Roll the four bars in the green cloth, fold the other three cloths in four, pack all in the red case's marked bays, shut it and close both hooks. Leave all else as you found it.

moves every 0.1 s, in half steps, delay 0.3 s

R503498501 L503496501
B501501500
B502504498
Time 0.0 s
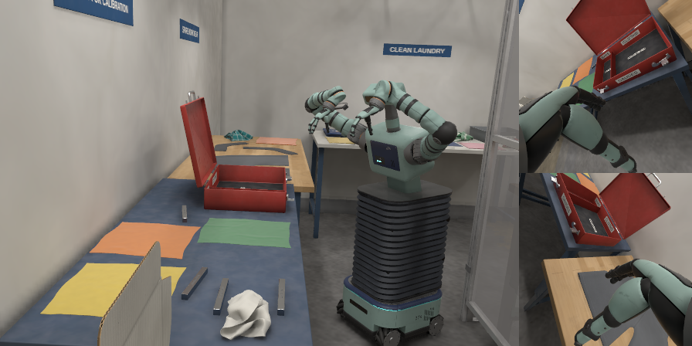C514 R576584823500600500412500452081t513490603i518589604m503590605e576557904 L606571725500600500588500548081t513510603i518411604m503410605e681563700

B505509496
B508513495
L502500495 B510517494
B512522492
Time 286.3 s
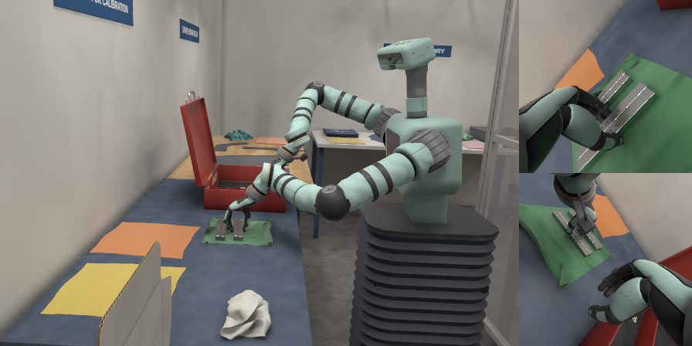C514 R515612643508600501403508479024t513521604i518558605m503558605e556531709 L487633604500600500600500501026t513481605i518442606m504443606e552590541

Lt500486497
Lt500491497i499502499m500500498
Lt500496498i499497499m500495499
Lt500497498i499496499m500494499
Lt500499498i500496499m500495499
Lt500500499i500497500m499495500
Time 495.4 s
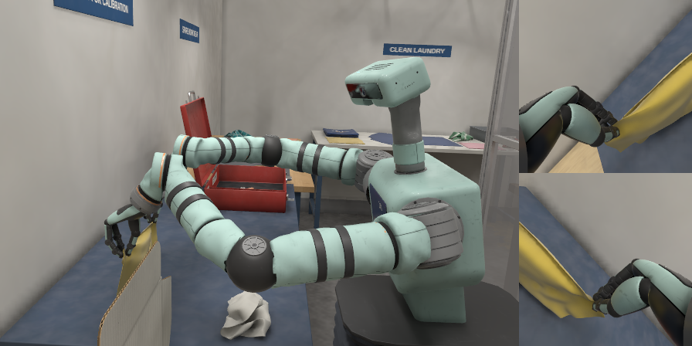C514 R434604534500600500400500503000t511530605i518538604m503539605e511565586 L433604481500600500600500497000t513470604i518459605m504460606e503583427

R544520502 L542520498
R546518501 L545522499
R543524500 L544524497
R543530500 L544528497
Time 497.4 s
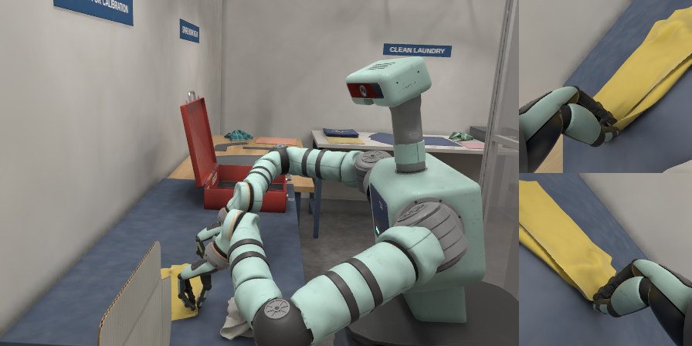C514 R472632533500600500400500503000t511530605i518538604m503539605e520575603 L470632480500600500600500497000t513470604i518459605m504460606e514601408

hold
Rt503511497i500498499m500499499 Lt500491497i499504498m500502498
Rt502500499i500509502m500510501 Lt500501500i499493501m499491501
Rt502488500i500520503m500520501 Lt499513500i500481501m500483500
Rt501483499i501526501m500523501 Lt499517500i500480500m500480500
Ri500522499m500515499 Lt500515500i500482499m500486499
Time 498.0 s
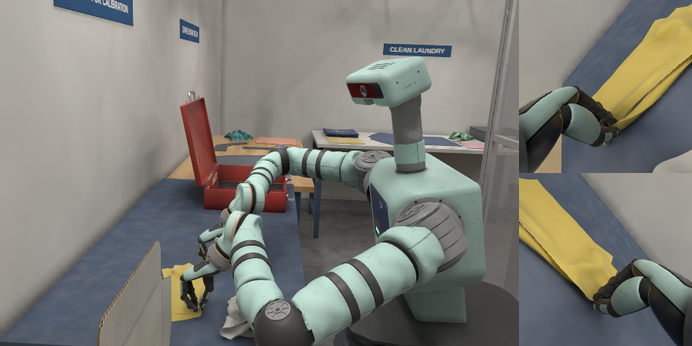C514 R473632533500600500400500503000t511530605i518538604m503539605e520576603 L471632480500600500600500497000t513470604i518459605m504459606e514601408

Ri500512497m500510499 Lt500508500m500489499
Ri499506499 Lm500494500
hold
Ri500501500
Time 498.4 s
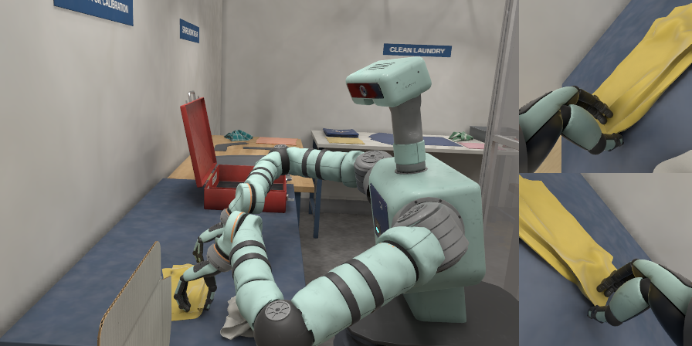C514 R473632533500600500400500503031t512517605i518560607m503561606e520576603 L471632479500600500600500497032t513484604i518439606m503440605e514601407

R502498499
hold
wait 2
R502490499 L502490499
R502482499t500499500i500501500 L502482499
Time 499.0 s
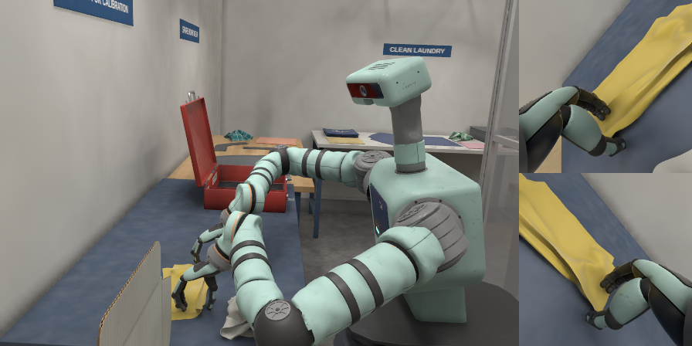C514 R473633533500600500400500503040t512513604i518565605m503566605e520576603 L471632480500600500600500497041t513487604i518434605m503434605e514601408

R503474501 L502476499
R503472501m500501500 L503472501t500501500i500499500m500499500
R502472499 L503470501
R502472499 L502472499
R502474499500498500500 L499474498500502500500
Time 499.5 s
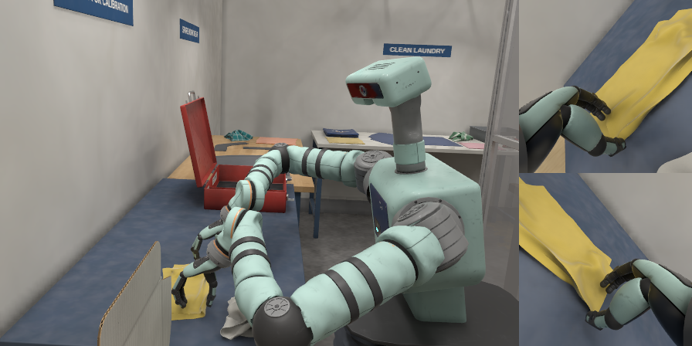C514 R473630533500600500400500503041t512512604i518566605m503566605e521574603 L471630479500600500600500497041t513487604i518434605m503434605e514600407

R500474500500494500500 L497474499500506500500
R501474502500488500500 L495474498500514500500
R499474503500482500500i500501500 L492474497500518500500
R500474504500476500500 L490474496500522500500
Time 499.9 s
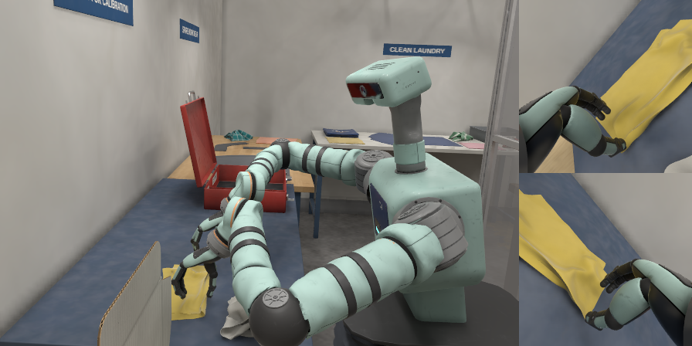C514 R473624533500600500400500502042t512512604i518566605m503567605e521571603 L471624479500600500600500496042t513488604i518433605m503433605e512596407

R498474505500472500500 L487474494500526500500
R498474505498472501500 L486476493501530502500
R498476505498470501500t501499500m500501500 L484476493501532502500t500501500i500499500m500499500
R496478506500468500500 L485476495500530500500
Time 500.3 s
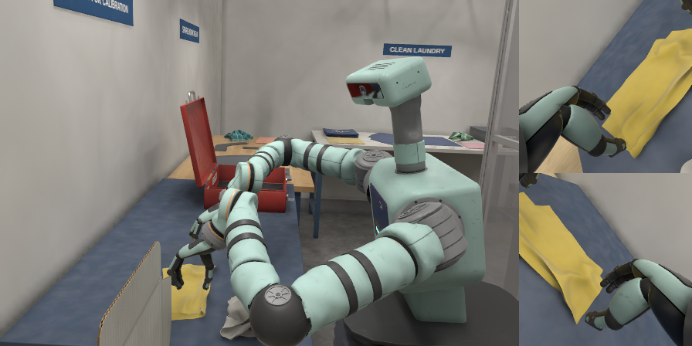C514 R472619534500600500401500489042t512512604i518567605m503567605e523569606 L469619479500600500599500483042t513488604i518433605m503433605e513594406

R496478506500470500500 L484478493500530500500
R498480505500472500500 L484480493500528500500
R497482503500474500500 L487480494500526500500
R499482503500478500500 L491482495500522500500
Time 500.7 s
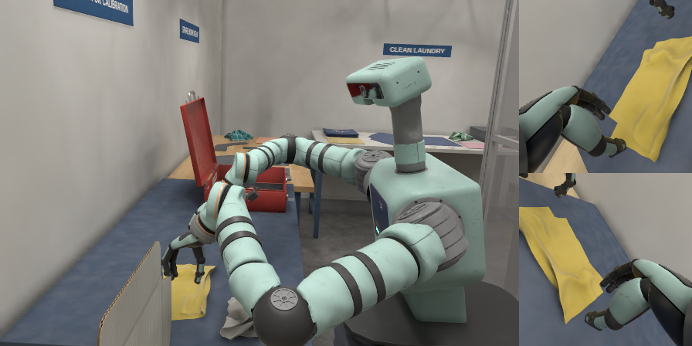C514 R471614535500600500406500466043t513512604i518567605m503567605e527568610 L465614478500600500592500461043t513489604i518433605m503433605e514594403

R499484503500484500500 L494486496501516502500
R501490502498492501500 L497490499503508501500
hold
L502498499500500500500
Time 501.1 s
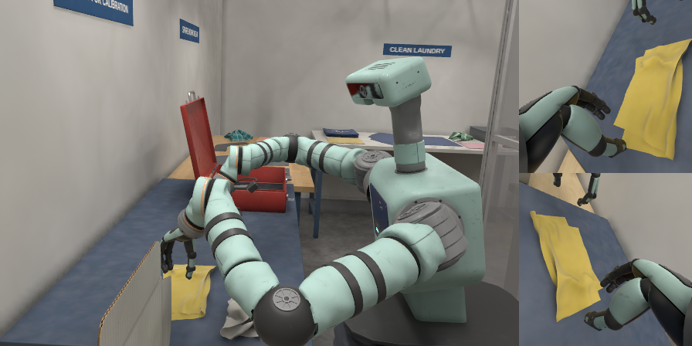C514 R470611536500600500414500448043t513511604i518567605m503568605e528568612 L462611476500600500583500444044t512489604i518433605m503432605e514593403

hold
hold
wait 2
R503500501502500499500
hold
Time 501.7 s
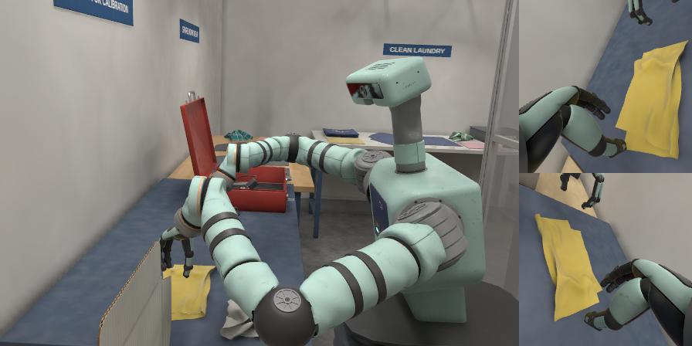C514 R470610536500600499416500445043t513511604i518567605m503568605e529568612 L461610476500600500580500441044t512489604i518433605m503432605e514593402

hold
R502496499
hold
L501498502500504500500
L497502503500512500500e496514512
Re497496497 L493506505500520500500
L490508508500524500500
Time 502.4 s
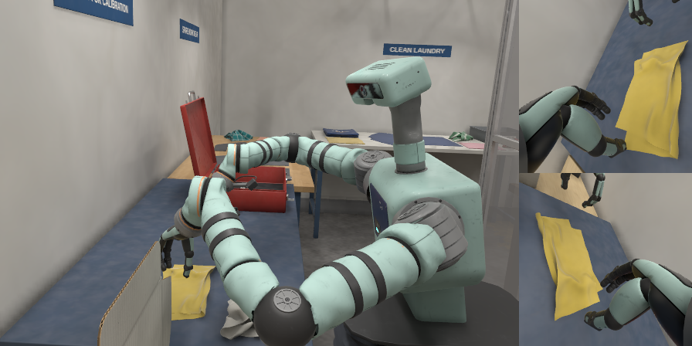C514 R470610537500600500416500445043t513511604i518567605m503568605e529568612 L461610476500600500580500441044t512489604i518433605m503432605e514593402

L487510510500528500500
L487510510501532502500
L487512512501536502500
L486512512500538500500
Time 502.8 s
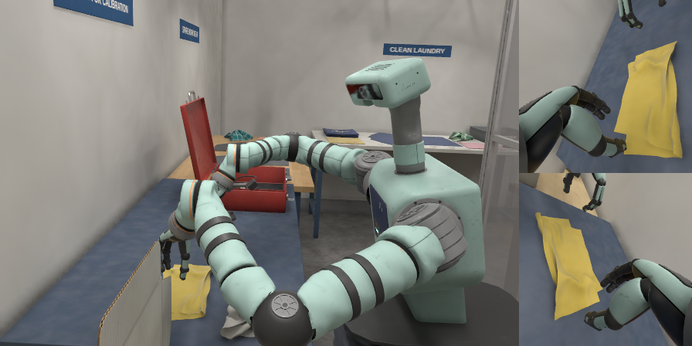C514 R470610537500600500416500445043t513511604i518567605m503568605e529567612 L459612478500600500572500430044t512489604i518433605m503432605e513596405

L484514513500538500500
L484514513501538502500
L485514510501536502500
L485516510501536502500
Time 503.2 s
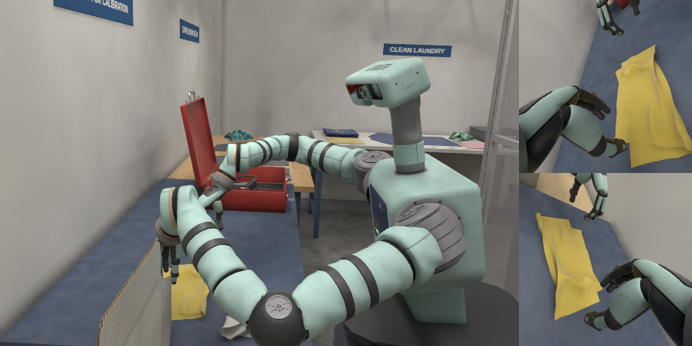C514 R470610537500600500416500445043t513511604i518567605m503568605e529567612 L455615480500600500551500414044t513489604i518433605m503432605e512598409

L487516512501534502500
L487516512500530500500
L488514509500526500500
L492516507499524503500
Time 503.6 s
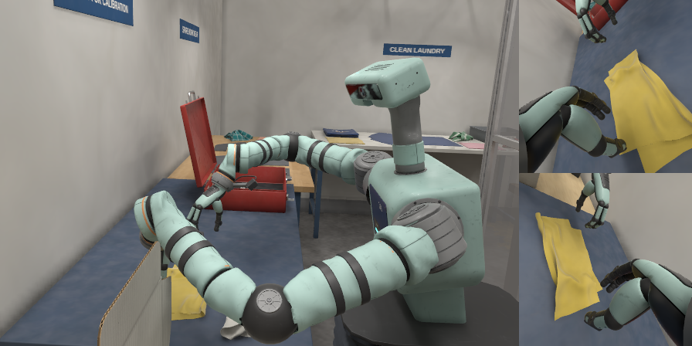C514 R470610537500600500416500445043t513511604i518567605m503568605e529567612 L451619483500600501524501403044t513489604i518433605m503432605e509599417

L493514505499518503500
L495514504500510500500
L499516503500506500500
L501516502
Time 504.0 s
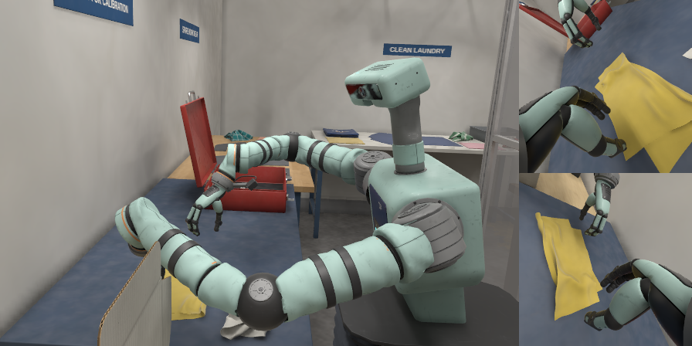C514 R470610537500600500416500445043t513511604i518567605m503568605e529567612 L448623485500600501503501400044t513489604i518433605m503432605e506598424

L500516500
L502518499
L503518501
L503516501
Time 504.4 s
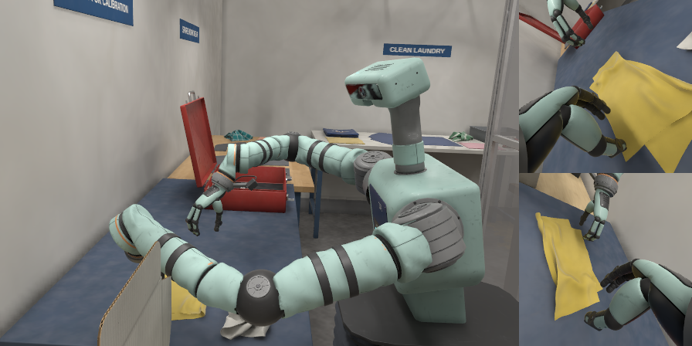C514 R470610537500600500416500445043t513511604i518567605m503568605e529567612 L447627486500600501497501400044t513489604i518433605m503432605e506599428

L502514499
L502512499
L502506499
hold
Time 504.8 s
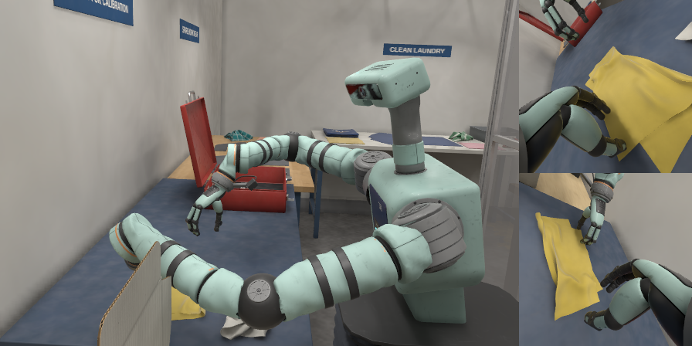C514 R470610537500600500416500445043t513511604i518567605m503568605e529567612 L447632486500600501497501400044t513489604i518433605m503432605e507601428

hold
hold
Lt500495500i500505500m500505500
hold
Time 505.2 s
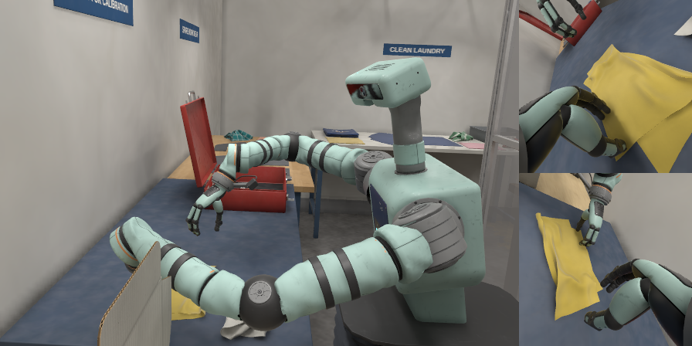C514 R470610537500600500416500445043t513511604i518567605m503568605e529567612 L447634486500600501497501400044t512489604i518433605m503433605e507602429

Lt500495500m500505500
Lt500495500i500504500m500505500
Li500504500m500505500
Lt500496500i500504500m500505500
Lt500496500i500504500m500505500
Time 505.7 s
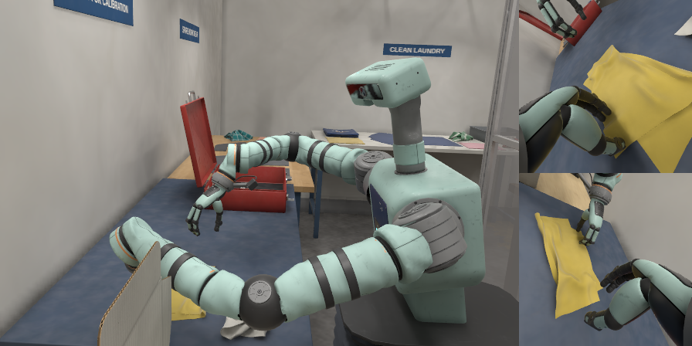C514 R470610537500600500416500445043t513511604i518567605m503568605e529567612 L447634486500600501497501400037t512486604i518436605m503437605e507602429

Lt500496500i500504500m500505500
Lt500496500i500504500m500505500
Lt500495500i500504500m500505500
Li500504500m500505500
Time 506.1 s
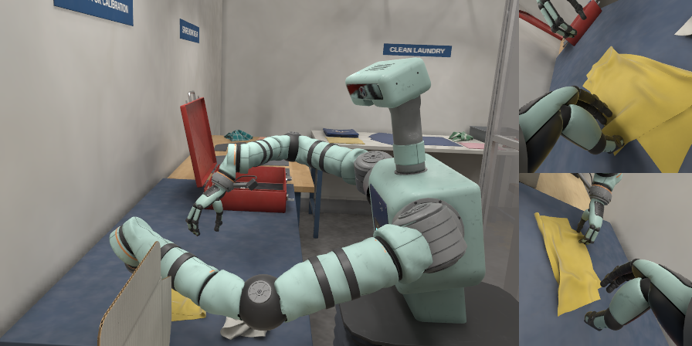C514 R470610537500600500416500445043t513511604i518567605m503568605e529567612 L447634486500600501497501400029t512483604i518441605m503443605e507601429

Lt500495500i500504500m500505500
Lt501495500i500504500m500505500
Lt501495500i500504500m500505500
Lt500495500i500504500m500505500
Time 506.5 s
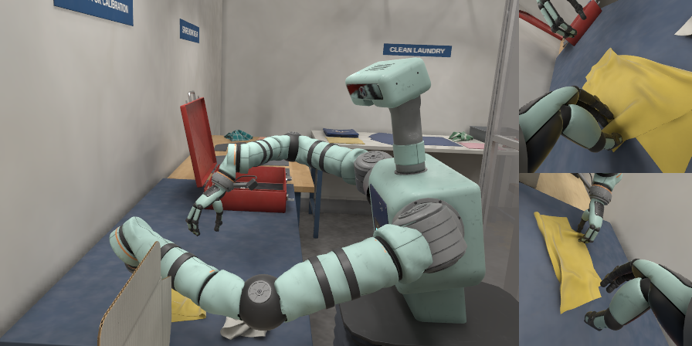C514 R470610537500600500416500445043t513511604i518567605m503568605e529567612 L447634486500600501497501400019t512479605i518445605m503449605e507601429

Lt500495500i500504500m500505500
Lt500495500i500504501m500505500
Lt500494500i500504501m500505500
Lt500494500i500505500m500505500
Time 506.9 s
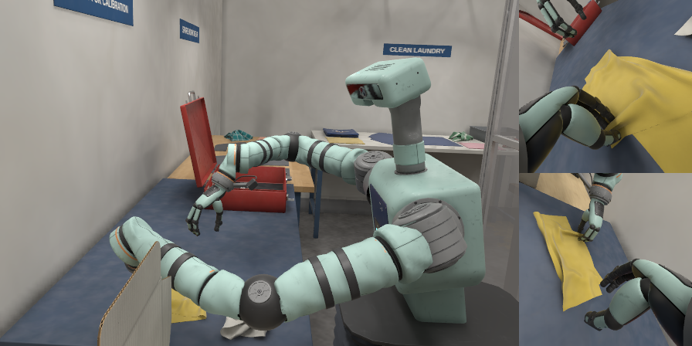C514 R470610537500600500416500445043t513511604i518567605m503568605e529567612 L447633486500600501497501400009t513474605i518450605m503455605e507601429

Lt500493500i500507499
L503506497t501497499i500507498
Lt501494499i500505499
Lt502489497i499507498m501504498
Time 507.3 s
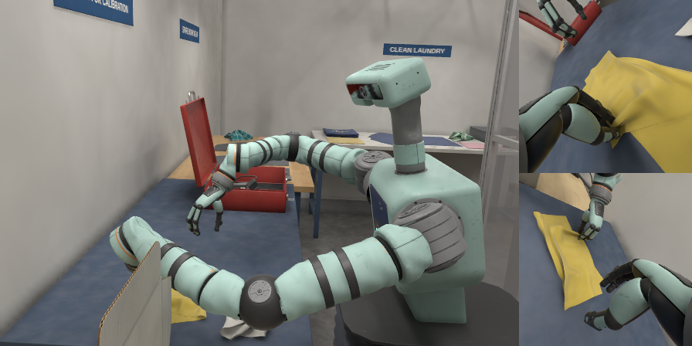C514 R470610537500600500416500445043t513511604i518567605m503568605e529567612 L447633486500600501497501400002t512472605i518454606m503459606e507601429

Lt502484496i498509497m501505498
Lt502482494i498510496m501505497
hold
Li499510496
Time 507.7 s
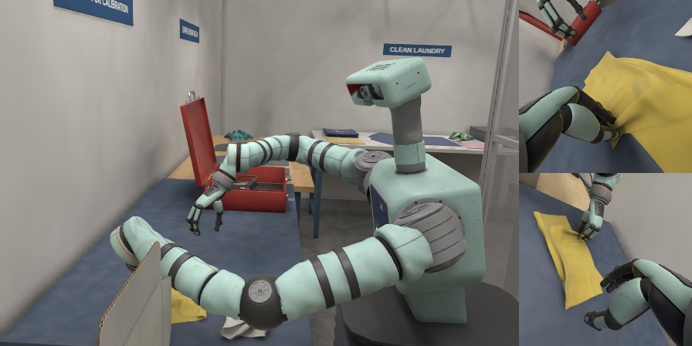C514 R470610537500600500416500445043t513511604i518567605m503568605e529567612 L447633486500600501497501400000t511471606i518456606m504461606e507601429

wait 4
L501504497
L503500497
L506494498
L507486497t502484495
L509480496
L511476496
L511474496
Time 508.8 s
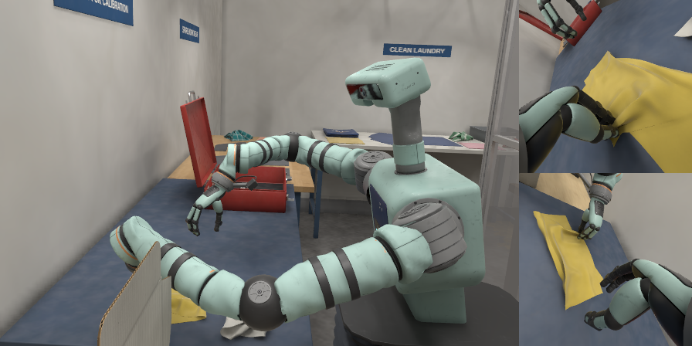C514 R470610537500600500416500445043t513511604i518567605m503568605e529567612 L447633486500600501497501400000t512469605i518455606m504460606e507601428

L509476496
L507478497
L506482498
L506484498
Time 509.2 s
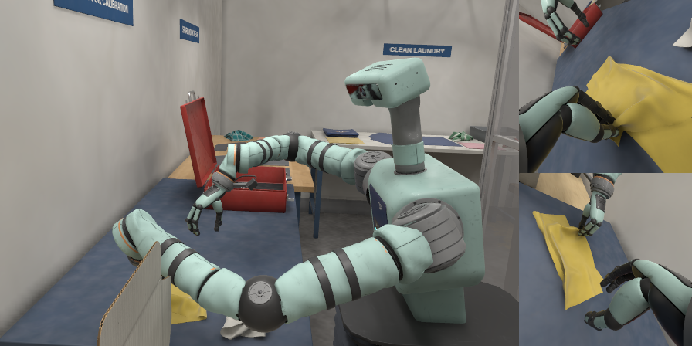C514 R470610537500600500416500445043t513511604i518567605m503568605e529567612 L449629486500600501497501400000t513469605i517456606m504460606e507600426

hold
L504494499
hold
hold
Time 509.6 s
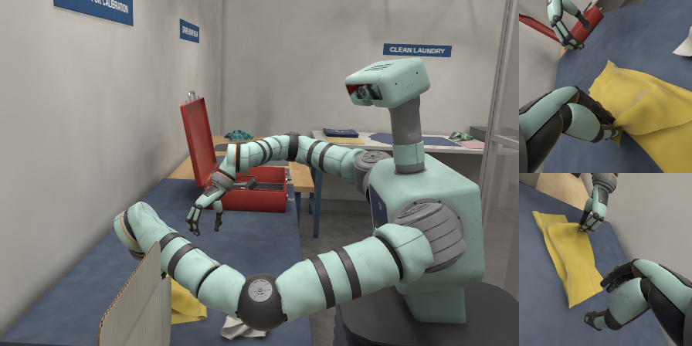C514 R470610537500600500416500445043t513511604i518567605m503568605e529567612 L450625485500600501497501400000t513469605i517456606m504460606e507599425

R495504498500502500500
R487512494501508502500
R482518492501512502500
R478522494500512500500m500499500
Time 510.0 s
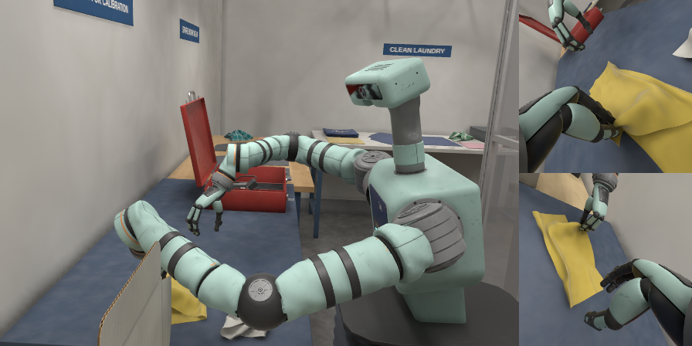C514 R469610537500600500416500446043t513511604i518567605m503568605e529567612 L450625485500600501497501400000t513469605i517456606m504460606e507599425

R474526493498514501500
R471528492499516503500t500501500
R470528490501518502500i500499500
R470528490500518500500
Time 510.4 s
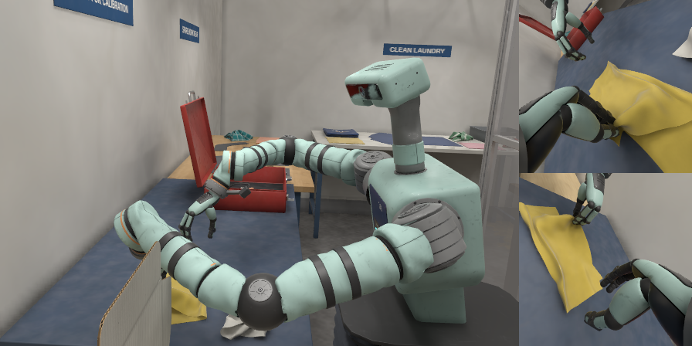C514 R465615535500600500413500451043t513511604i518567605m503568605e526569610 L450625485500600501497501400000t513469605i517456606m504460606e507599425

R470528490501516502500
R473528491501516502500
R475526493499516503500m500499500
R475522493499514503500
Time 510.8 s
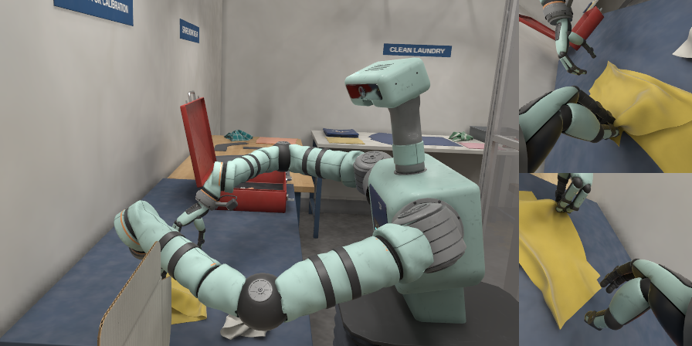C514 R457622534500600500406500465042t513512604i518566605m503567605e522573605 L450625485500600501497501400000t513469605i517456606m504460606e507599425

R480518493501512502500
R485514495501510502500
R493506499
R501500497
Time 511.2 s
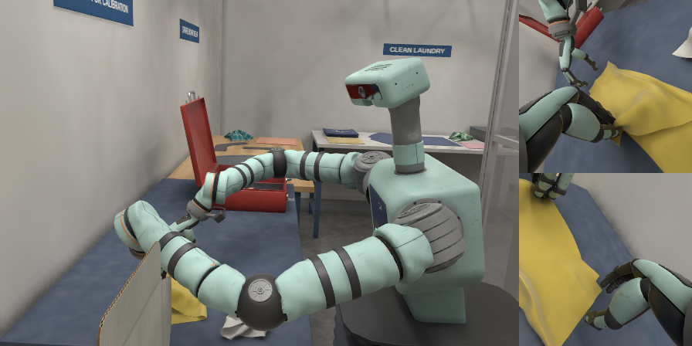C514 R451628532499600499403499476042t513512604i518566605m503566605e518577599 L450625485500600501497501400000t513469605i517456606m504460606e507599425

hold
hold
hold
hold
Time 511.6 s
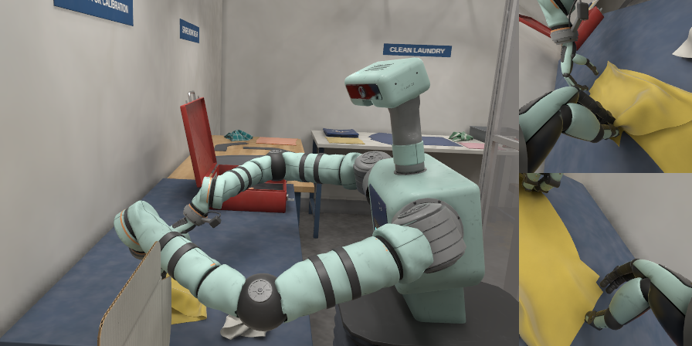C514 R450630531499600500402499479041t513512604i518566605m503566605e517579597 L450625485500600501497501400000t513469605i517456606m504460606e507599425

hold
R500496500
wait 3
R504500500
R504506499
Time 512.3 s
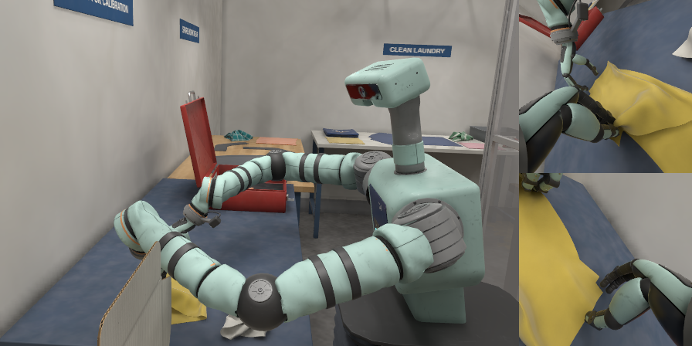C514 R449630531499600500402499479041t513512604i518566605m503566605e517579597 L450625485500600501497501400000t513469605i517456606m504460606e507599425

R504510499
R504512499
R504512499
R504510499
hold
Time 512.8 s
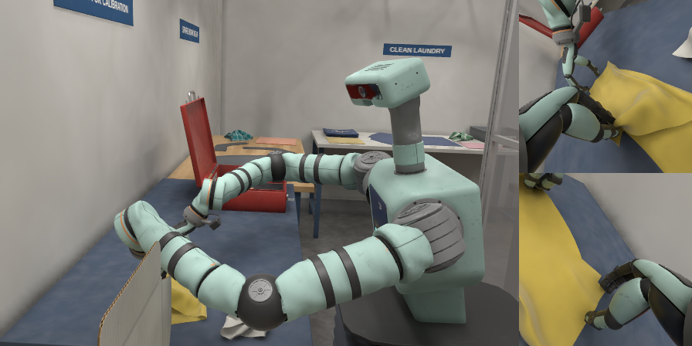C514 R450632531499600500402499479041t513512604i518566605m503566605e517580597 L450625485500600501497501400000t513469605i517456606m504460606e507599425

R502504499t500501501
Ri500499500
hold
R502504499500500500500t500503500i500497500m500497500
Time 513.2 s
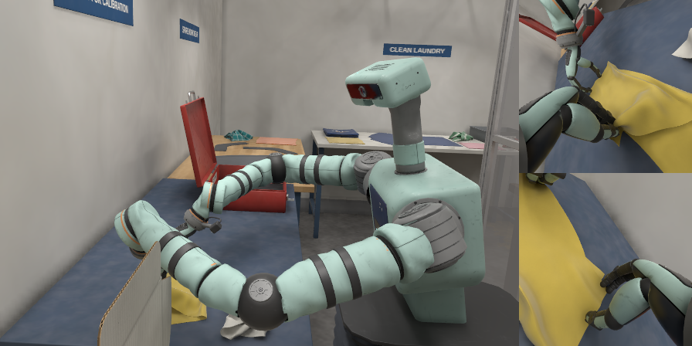C514 R450633531499600500402499479041t513513604i518566605m503566605e517581597 L450625485500600501497501400000t513469605i517456606m504460606e507599425

Rt500505500i500495500m500495500
Rm500495500
Rt501505500i500495500m500495500
Rt501505500i500495500m500495500
Rt501505500i500495500m500495500
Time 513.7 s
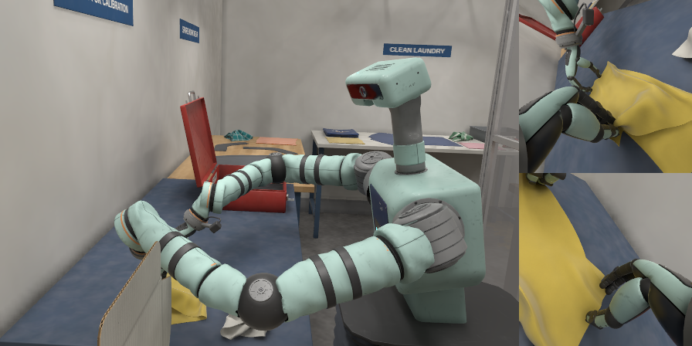C514 R450633531499600500402499479036t512514605i518563605m503562605e516581597 L450625485500600501497501400000t513469605i517456606m504460606e507599425

Rt501505500i500495500m500495500
Rt501506500i500495500m500495500
Ri500495500m500495500
Rt500506500i500495500m500495500
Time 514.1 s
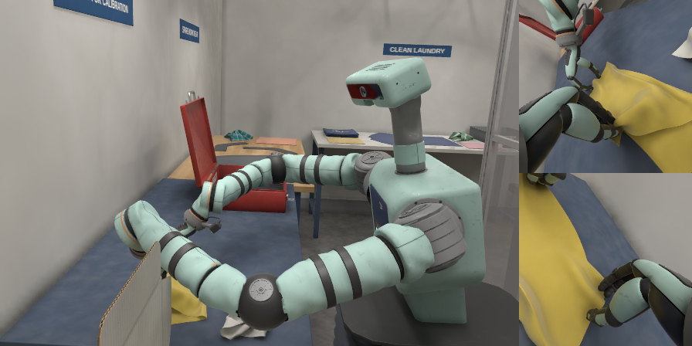C514 R450633531499600500402499479028t512516605i518557605m503556605e516581597 L450625485500600501497501400000t513469605i517456606m504460606e507599425

Rt500506500i500495500m500495500
Rt500507500i500495500m500495500
Rt500507500i500495500m500495500
Rt501507500i500494500m500495500
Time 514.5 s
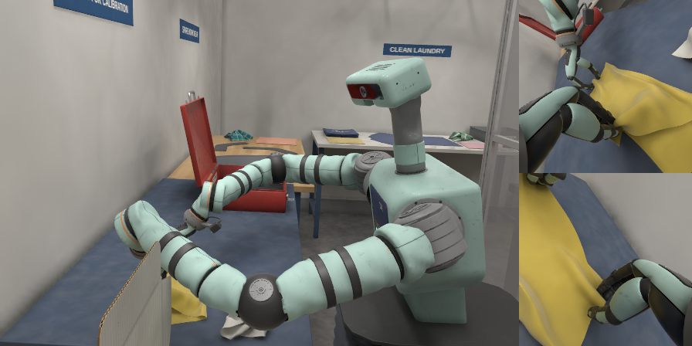C514 R450633531499600500402499479018t512520605i518551605m503550605e516581597 L450625485500600501497501400000t513469605i517456606m504460606e507599425

Rt501507500i500494500m500495500
Rt501508499i500494499m500494499
Rt501503499i500493498m500494499
Rt501507498i500496499m500498499
